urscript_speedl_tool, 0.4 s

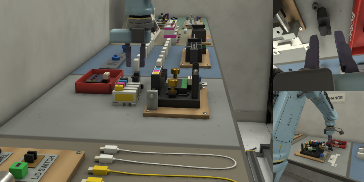R 8 213 1041, 0 100 0, -99 0 15, 24. Base. Camera 1141, 0 27 96, 100 1 0

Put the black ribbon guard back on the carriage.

speedl(in_tool([0.000, 0.001, 0.023, 0.00, 0.00, -0.01]), a=5)
rq_move(169)
set_base([0.000, 0.000, 0.000])
